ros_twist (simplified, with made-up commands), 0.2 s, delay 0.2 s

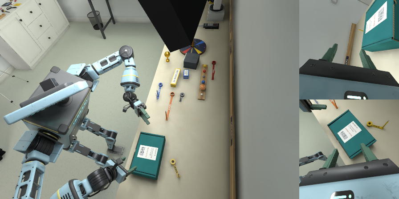R 528 -203 186, 27 59 -76, 91 -41 0, 69. L 554 75 170, 76 -64 -10, -14 0 -99, 70. Base. Camera 822 -385 1082, -26 54 -80, 96 25 -14

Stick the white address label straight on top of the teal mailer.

right_twist: {linear: {x: 0.002, y: -0.011, z: 0.006}, angular: {x: 0.00, y: 0.00, z: 0.00}}
right_gripper: {position: 0.069}
left_twist: {linear: {x: 0.000, y: 0.000, z: 0.000}, angular: {x: 0.00, y: 0.00, z: 0.00}}
left_gripper: {position: 0.070}
cmd_vel: {linear: {x: 0.000, y: 0.000}, angular: {z: 0.00}}
